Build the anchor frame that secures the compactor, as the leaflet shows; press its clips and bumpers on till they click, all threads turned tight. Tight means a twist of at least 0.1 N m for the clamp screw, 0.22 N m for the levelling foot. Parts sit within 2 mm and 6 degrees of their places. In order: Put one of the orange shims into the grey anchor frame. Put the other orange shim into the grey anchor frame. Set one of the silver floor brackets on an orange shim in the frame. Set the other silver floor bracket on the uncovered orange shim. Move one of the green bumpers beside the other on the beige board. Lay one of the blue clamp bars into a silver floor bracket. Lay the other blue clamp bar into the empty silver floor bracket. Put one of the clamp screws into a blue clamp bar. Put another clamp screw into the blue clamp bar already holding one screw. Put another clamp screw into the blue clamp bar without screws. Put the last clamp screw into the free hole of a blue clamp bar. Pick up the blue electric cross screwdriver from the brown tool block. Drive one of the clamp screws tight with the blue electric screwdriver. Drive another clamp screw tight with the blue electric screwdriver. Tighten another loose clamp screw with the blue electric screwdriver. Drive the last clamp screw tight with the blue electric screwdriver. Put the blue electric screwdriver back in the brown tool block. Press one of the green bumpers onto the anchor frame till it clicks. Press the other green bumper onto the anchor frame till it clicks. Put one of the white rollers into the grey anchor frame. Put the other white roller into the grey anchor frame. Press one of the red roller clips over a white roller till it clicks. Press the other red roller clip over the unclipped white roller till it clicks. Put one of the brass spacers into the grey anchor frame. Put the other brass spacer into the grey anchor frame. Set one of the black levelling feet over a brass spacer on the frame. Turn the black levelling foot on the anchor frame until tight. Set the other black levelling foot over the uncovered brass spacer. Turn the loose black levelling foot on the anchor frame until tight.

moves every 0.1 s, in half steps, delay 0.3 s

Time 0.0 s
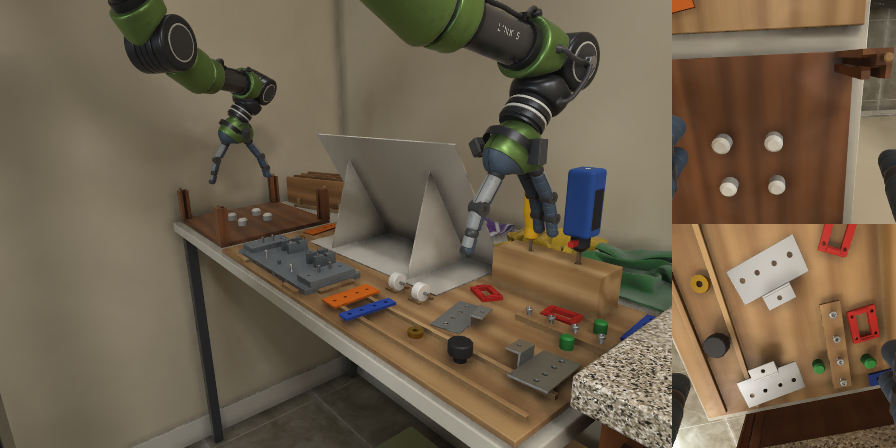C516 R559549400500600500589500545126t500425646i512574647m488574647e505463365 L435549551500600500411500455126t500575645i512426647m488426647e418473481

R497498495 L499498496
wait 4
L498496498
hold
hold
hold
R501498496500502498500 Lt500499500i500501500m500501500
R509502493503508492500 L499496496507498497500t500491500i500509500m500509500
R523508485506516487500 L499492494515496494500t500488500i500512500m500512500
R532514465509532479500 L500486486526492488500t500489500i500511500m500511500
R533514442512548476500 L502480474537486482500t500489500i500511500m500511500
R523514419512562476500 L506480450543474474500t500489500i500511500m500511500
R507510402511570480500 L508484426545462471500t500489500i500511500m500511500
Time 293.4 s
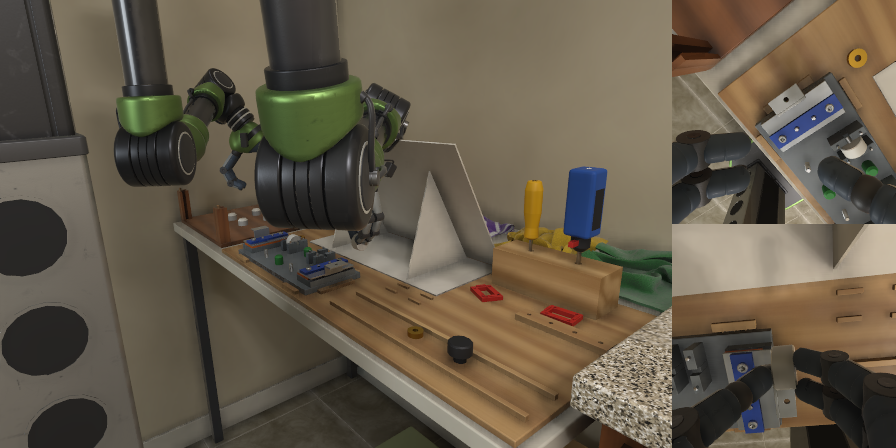C516 R510563455499600500557500418013t500484645i512514647m488514646e496518358 L452551511499600500599501489040t500529629i512472631m488472631e429519431

hold
hold
R505500497
hold
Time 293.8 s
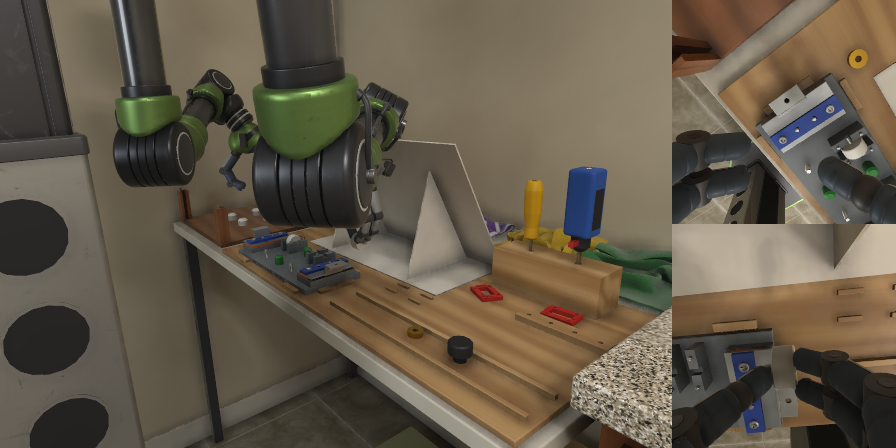C516 R509563456500600500557500418013t500484645i512514647m488514646e496518359 L450551512500600500599500489040t500529629i512472631m488472631e429519431

hold
hold
hold
hold
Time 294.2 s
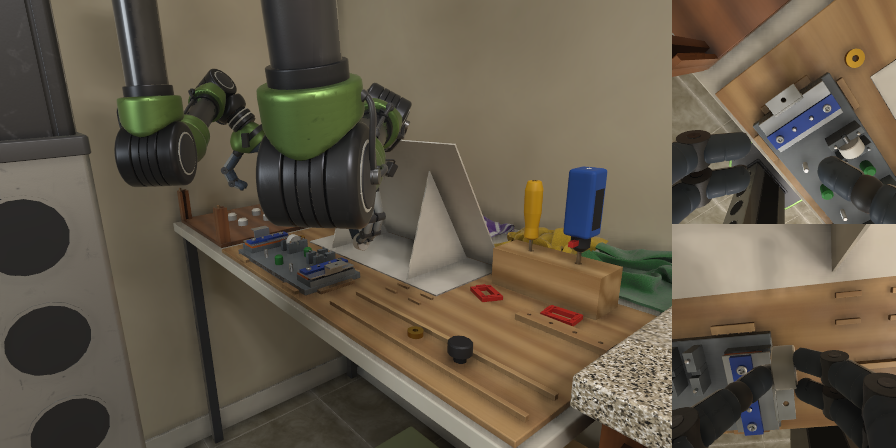C516 R510563456500600500557500418013t500484645i512514647m488514646e496518359 L451551512500600500599500489040t500529629i512472631m488472631e429519431

hold
R484500514
R462502533
R434504560
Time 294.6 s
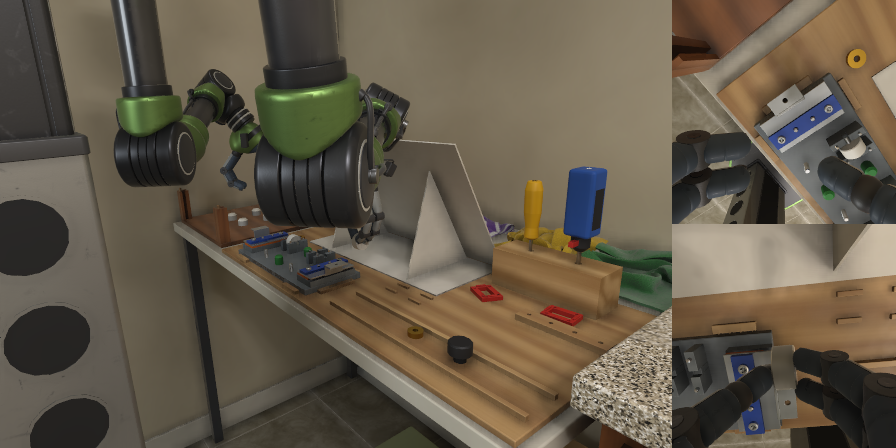C516 R509563456500600500557500418013t500484645i512514647m488514646e496518359 L451551512500600500599500489040t500529629i512472631m488472631e429519431

R415506578
R407512589
R410522583
R434532560
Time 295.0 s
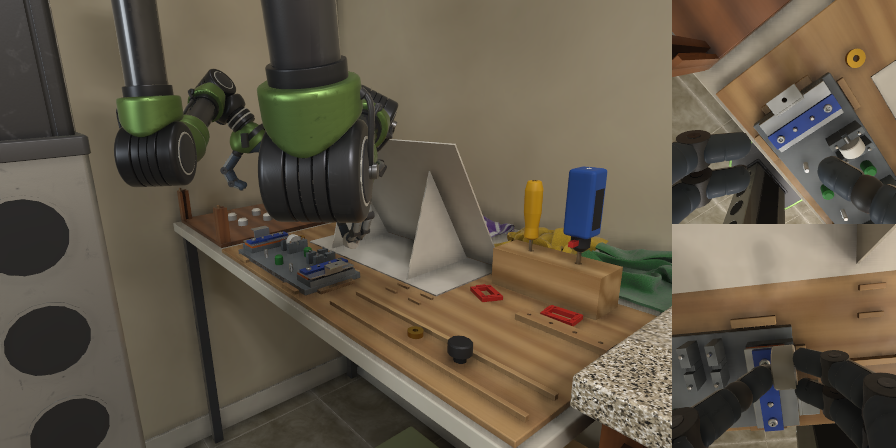C516 R500564465500600500557500418013t500484645i512514647m488514646e496517364 L451551512500600500599500489040t500529629i512472631m488472631e429519431

R460538532
R484530512
hold
hold
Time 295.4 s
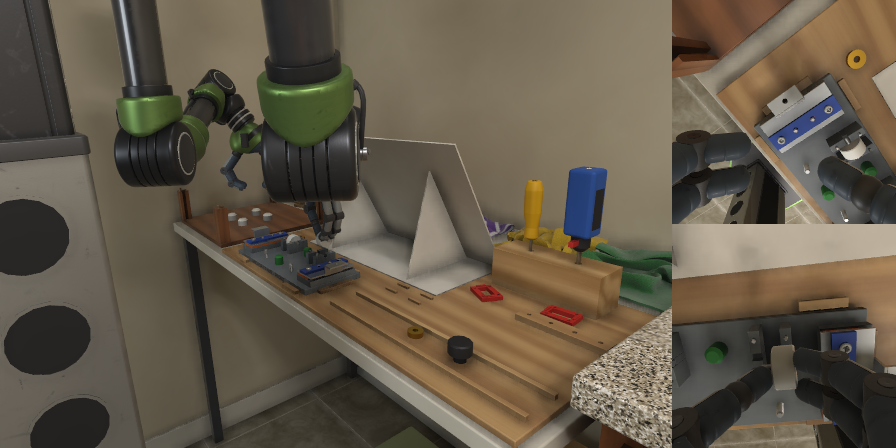C516 R490568475500600499557499418013t500484645i512514647m488514646e494515374 L451551512500600500599500489040t500529629i512472631m488472631e429519431

hold
hold
hold
R499500496502502500500
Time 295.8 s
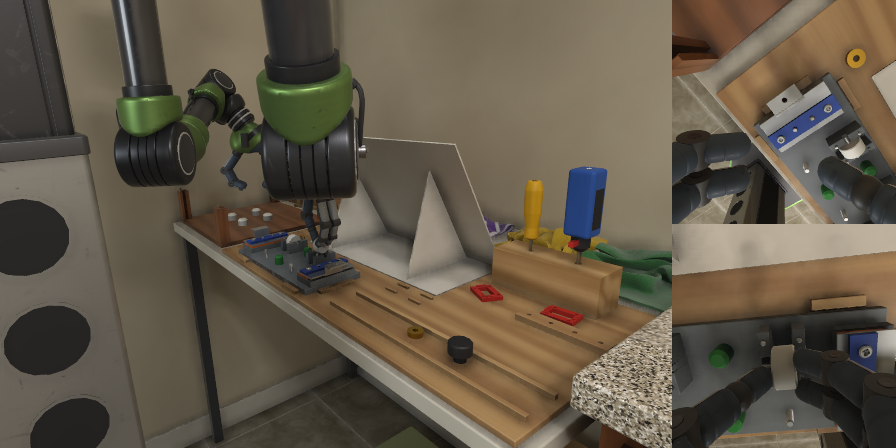C516 R489571475500600500557500418013t500484645i512514647m488514646e494515374 L451551512500600500599500489040t500529629i512472631m488472631e429519431

R497502495
R497506495
R497508495502500500500
R499512496
R500512498
R500512498
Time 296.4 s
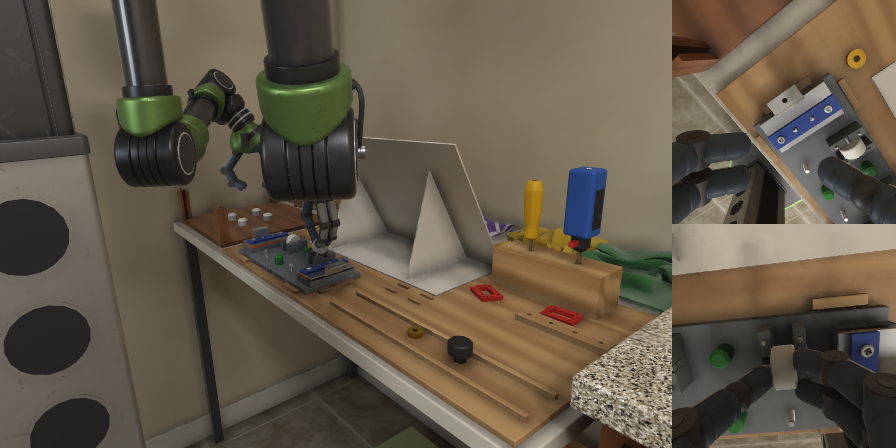C516 R489571475500600501556501417013t500484645i512514647m488514646e494515373 L451551512500600500599500489040t500529629i512472631m488472631e429519431

R500510498
hold
hold
R498502498
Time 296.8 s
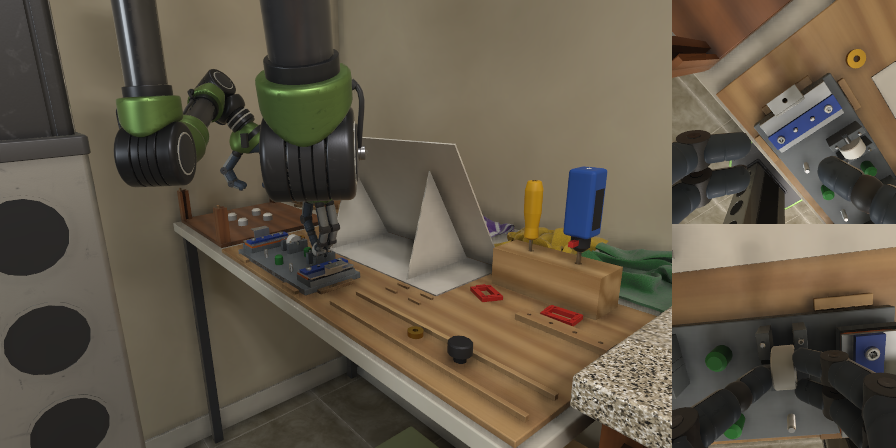C516 R489573475500600501557501418013t500484645i512514647m488514646e494515373 L451551512500600500599500489040t500529629i512472631m488472631e429519431

hold
hold
hold
Rt500505498i500497499m500498499
